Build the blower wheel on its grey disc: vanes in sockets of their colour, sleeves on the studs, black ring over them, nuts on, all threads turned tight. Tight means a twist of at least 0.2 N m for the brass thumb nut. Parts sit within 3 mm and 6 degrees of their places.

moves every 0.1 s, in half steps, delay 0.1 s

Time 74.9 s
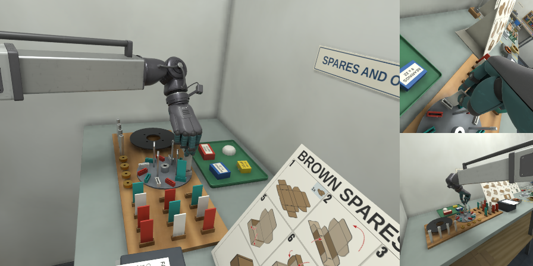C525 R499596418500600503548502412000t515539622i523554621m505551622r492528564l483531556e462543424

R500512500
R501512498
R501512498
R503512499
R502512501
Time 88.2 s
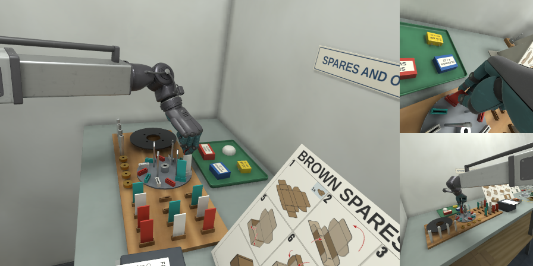C525 R498601428497600502584503447000t514540623i523555621m505553623r492529564l483531556e455547423

Rr499500500l501500500
R500502500t500500499i500501501m500501500r500500499l501500500
Rt500499500i500502501m500502500r501500500l501500500
Rt500496500i500505501m499505500
Rt500495500i500505501m500505500r500500504l500500502
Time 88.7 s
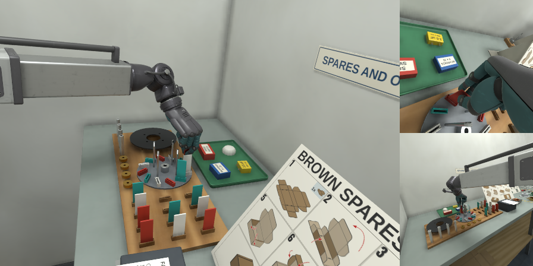C525 R498601428497600502584503447002t514538623i523557622m505555623r492529565l483531556e455547423

Rt501497500i500503501m501503500r499502509l500500508
Rt501499499i501500500l500499509
Ri500499500r499502508l499501510
Rr500501503l499502507
Rr500501503
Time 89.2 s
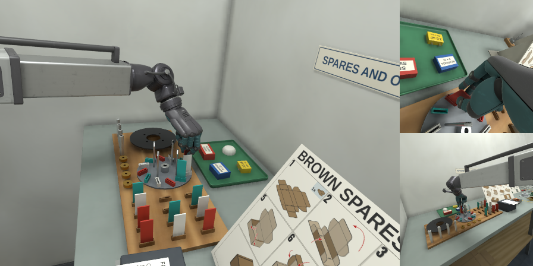C525 R498601428497600501585503447010t515535622i524560622m506560623r491530575l483530565e455547423

hold
Rl500501502
hold
R503496499
R501480498500502500500
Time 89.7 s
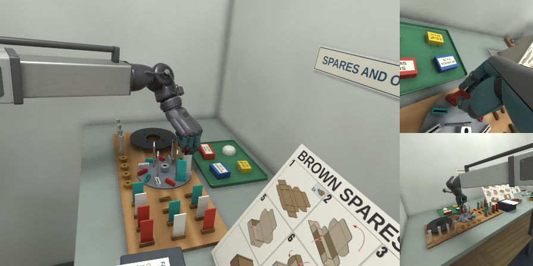C525 R498601428497600502585503447010t515535622i523560622m506560623r491532578l482532570e455547423

R498462495500506500500
R487452478500514500500
R474452457502520501500
R459466434501528503500
R452480421499532502500
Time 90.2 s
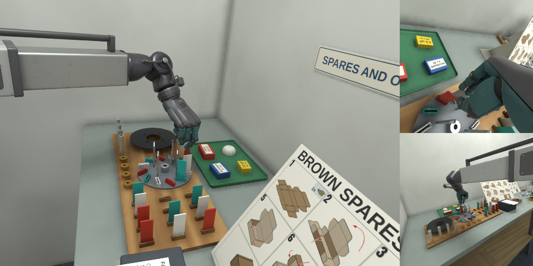C525 R495592424498600502579503439010t515535622i523560622m506560623r491532578l481533570e453539421

R448492415499534502500
R446498412499536502500
R446502412501536503500
R448506415501534503500
R450510420499532502500
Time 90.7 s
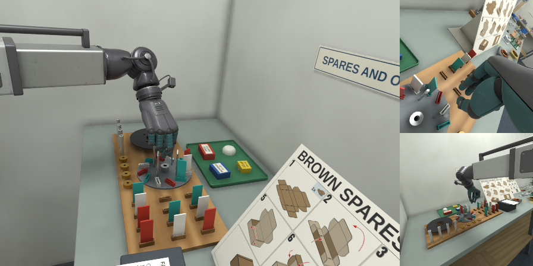C525 R482589402498600504558505418010t515535622i523560622m506560623r491532578l481533570e444536406

R457514429499528502500
R464520443499522502500
R475524456499518502500
R487526473499512502500
R494524487499508502500
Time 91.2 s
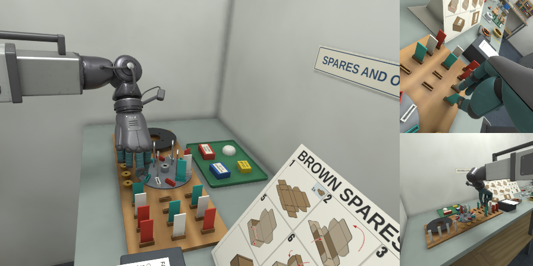C525 R471593386498600505538505407010t515535622i523560622m506560623r491532578l481533570e437539394

hold
hold
R502500501
hold
R502506501
R503516499
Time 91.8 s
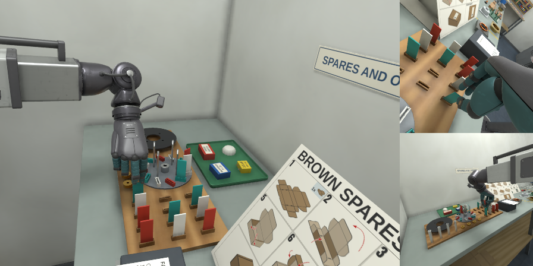C525 R470596384498600505534505406010t515535622i523560622m506560623r491532578l481533570e437542393

R504526500500498500500
R503528499
R502522501
hold
R502504501
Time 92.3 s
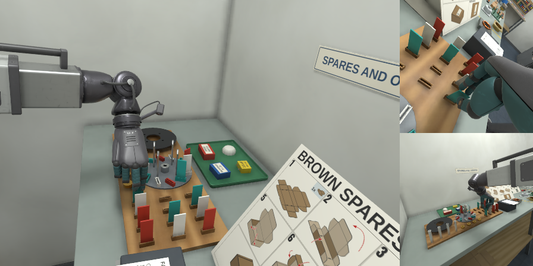C525 R470601384497600505535505406010t515535622i523560622m506560623r491532578l481533570e438546393

Rm500499500
Rt500504500i500496499m500495500
Rt500505500
Rm500495500
Rt500504500i501500500m500495500
Rt500499500i500502501m500499500
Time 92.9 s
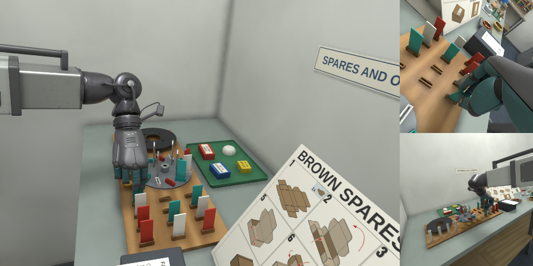C525 R470602384498600505535505406002t515538622i523556621m506555623r491532578l481533570e438547393

Ri500505501
Rt500506498m500496498l501500500
Rt501511496i499499500m500493497r500499496l501499497
Rt502515494i499495499m499491496l502499496
Rt501512495r500499496
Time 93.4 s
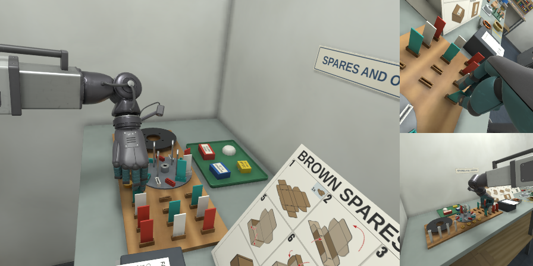C525 R470602384498600505535505406002t515540622i523560622m506554624r491531577l482532569e438547393

Rt501512495i500497499m499489495r500499496l502500496
Rt501511496r500499496l501499496
Rt502512496r500499496l501499496
Rr500499496l501499496
Rr500499496l501500496
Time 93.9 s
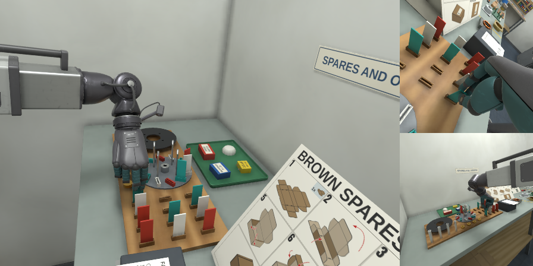C525 R470602384498600505535505407000t515541622i523556621m506554624r492530571l483531562e437547393

R502486501500498500500r500499496
R504468501500494500500m499488494r500499496l500500498
R510456517500484500500r500500496l500501498
R519454540500472500500
R527466556498464499500t499511495i499496499m498491496r500500497
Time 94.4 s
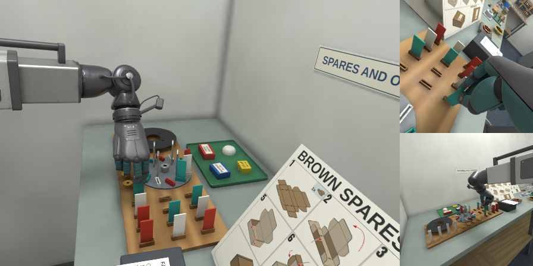C525 R471596386497600505540505409000t517541622i523558622m508552623r492528566l483531557e437542394

R531476562499462497500
R533486563501462498500
R531490562501462498500
R530492559500462500500
R531494557500462500500
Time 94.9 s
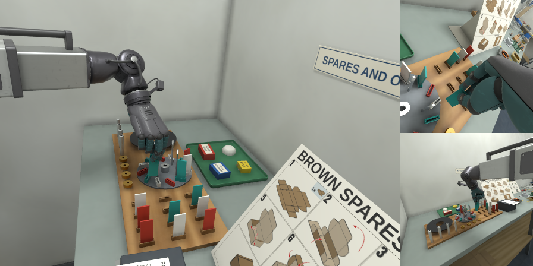C525 R478590401497600503568504427000t517541622i523558622m507552623r492528564l483531556e438537403

R531496557503462499500
R530498559503462499500
R530498559501462498500
R532500560501462498500
R531500562503462499500
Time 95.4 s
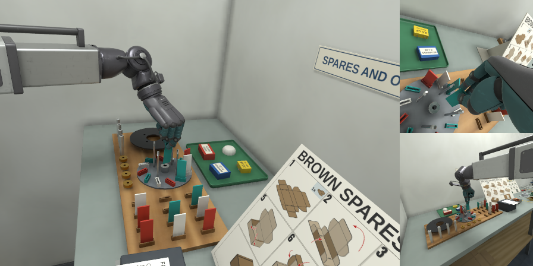C525 R485589415496600502587504451000t517541622i523558622m507552623r492528564l483531556e442536410

R531502564503462499500
R530508559501464498500
R530518555501468498500
R521526539503476499500
R510528517502484501500t498511495r500501498
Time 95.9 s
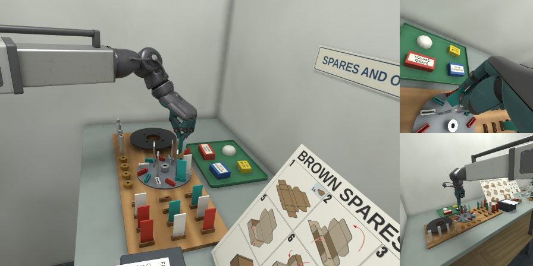C525 R494591433497600500599503485000t517541622i523558622m507552623r492528564l483531556e448538417

R503520503502492501500
R501510498
hold
hold
hold
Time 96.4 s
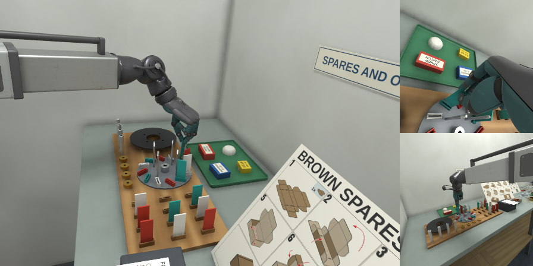C525 R495595435497600501600503493000t516541622i523557622m507552623r492529564l483531556e449541417

R498502499501490496500
R494504498501478492500
R493506497502470490500
R493506497502470490500
R494506498501478492500
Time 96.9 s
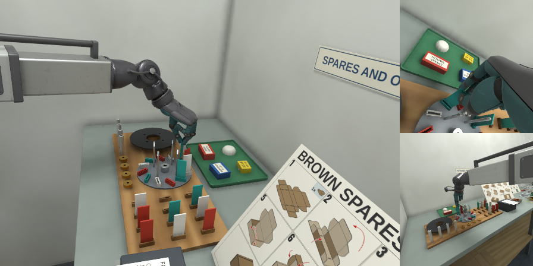C525 R493596435502600502600498509000t516541622i523557622m507552623r492529564l483531556e446543413

R498510499
R501512498
R503512499
R503512499
R503512499
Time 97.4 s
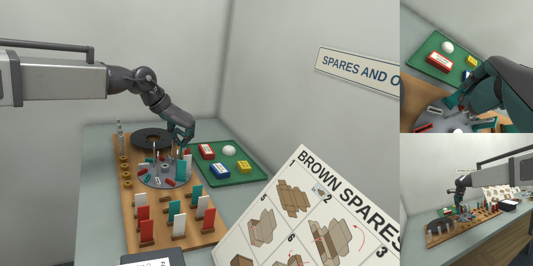C525 R493598435504600502599495516000t516541622i523557622m507552623r492529564l483531556e444546410

R501512498t498510496
R501512498
R502510501
hold
R501500498
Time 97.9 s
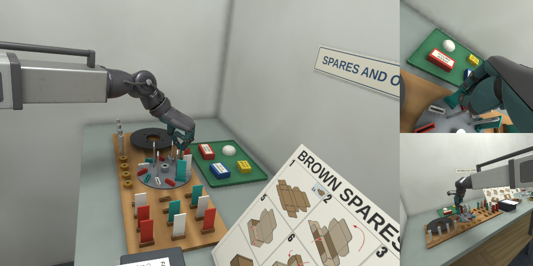C525 R493601435505600502599495516000t516541622i523557622m507552623r492529564l483531556e445548410

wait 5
Rt498508497i500497499m499494497
Rt499503499i500499500m500498499r500500499
Rt500499500i500501500m500501500r500501500
Rr499500500
Rt500499500i500501500m500501500r500500499
Rt500499500i500501500r500500499
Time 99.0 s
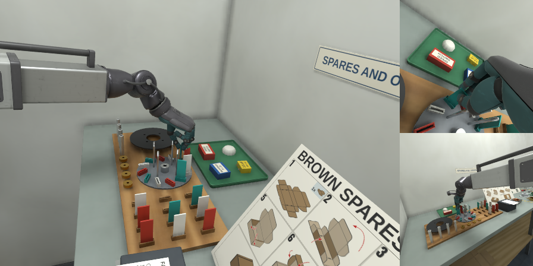C525 R493601435504600502599495515001t516540622i523558622m507553624r493529564l483531556e444548410

Rt499497500i500503500m500503500r500500501l500500501
Rt499497500
Rt499497500i500501500
Ri500499500r500500499
Ri500498500r500500499
Ri500498500
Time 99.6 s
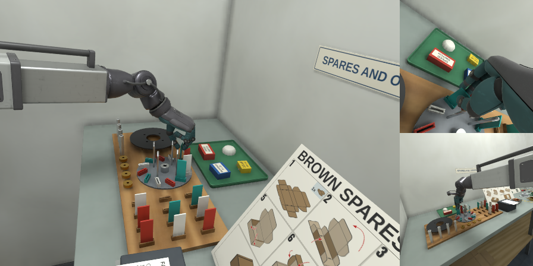C525 R493601435504600502599495515007t516536622i523561622m507556624r492529565l483531557e444548410

Ri500497500
Ri500497499
Ri500497499
Rt499499499i500498499
Ri500498500
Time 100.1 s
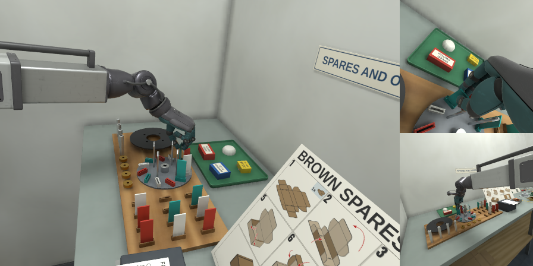C525 R493601435504600502599495515005t516536622i523556621m507556624r492529565l483531557e444548410

R503484499500502500500
R501462498500508500500t500500501
R498444488499520502500t500501501
R493438474499532502500r500500501l500500502
R487452456499538502500i500503500m500503499r499501506l500499505
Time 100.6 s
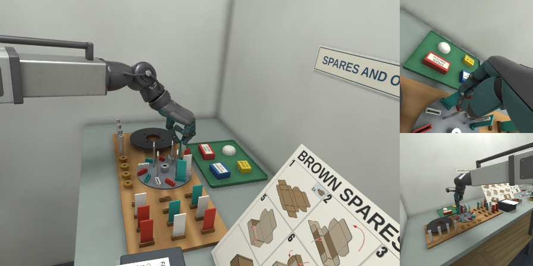C525 R493594434504600502600496509005t516535622i523555621m507557624r492529565l483531557e444543411

R483472440499540504500t500499500i501504501m500504499r499501507l500500509
R482488431500540504500i501504501r499501504l500500505
R480498430500540504500r500501503l500500505
R480502432499540504500i500502500r500501503l500500505
R480502432499540504500r500501503
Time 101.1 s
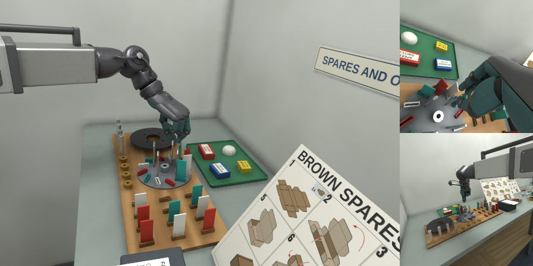C525 R488587419502600501597498474010t515535622i524559622m507560623r492530572l482531564e440536407

R481504432500540504500r500501503
R481504432500542504500r500500502l500501502
R481506432500542504500r500500502l500501502
R481506432500540504500
R481508432500540504500l500501502
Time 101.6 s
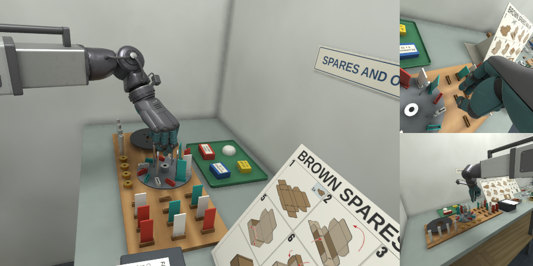C525 R483587402500600502581501441010t515535622i524560622m507560623r492531577l482531569e438535400

R480508432500540504500
R481512428500542504500
R479514427501542503500
R480520430501538503500
R482526437501534503500
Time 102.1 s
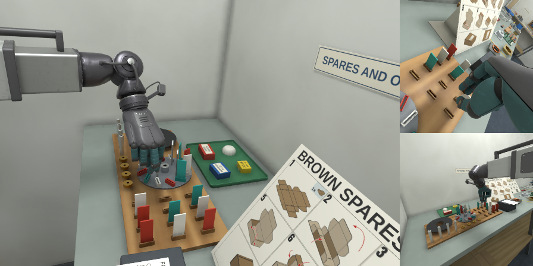C525 R477589384498600504554504416010t515535622i524560622m507560623r492532578l482532571e439537390

R488530454501528503500
R494530476499520502500
R499522491499510502500
hold
hold
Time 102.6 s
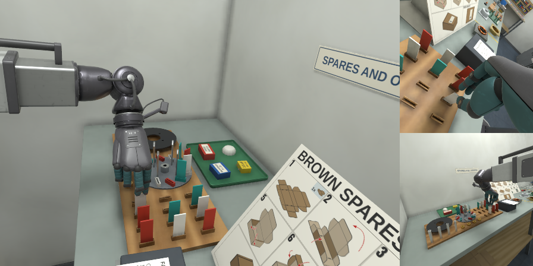C525 R474596374498600505535505406010t515535622i524560622m507560623r492532578l482532571e440542384

hold
R502514501
R502528501
R502530501497500501500
R500522500
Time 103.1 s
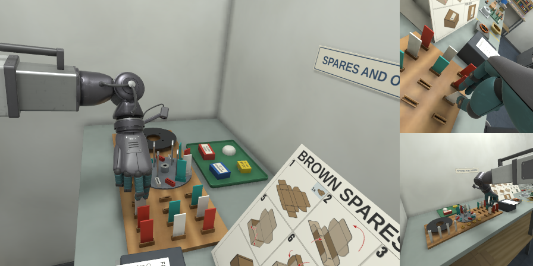C525 R474600374497600505535505406010t515535622i524560622m507560623r492532578l482532571e440544384

R500512500500500500500
hold
hold
Rt500502500i500499500m500498500
Rt500505500i500496499m500495500
hold
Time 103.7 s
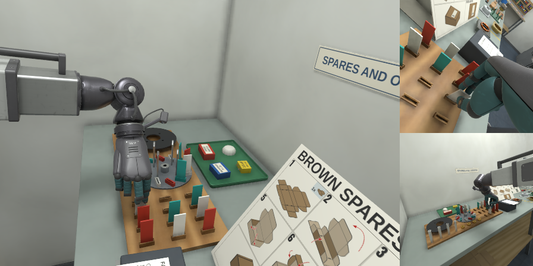C525 R474602374497600504535505406009t516536622i524559622m507559623r492532578l482532571e440547385

Rt499505500i500496499m500495500
Rt499504500m500495500
Rt500499500i500497499m500499500
Rt500503498i500501500m499498499
Rt501509496i499499500m499496498r500499497l501500498
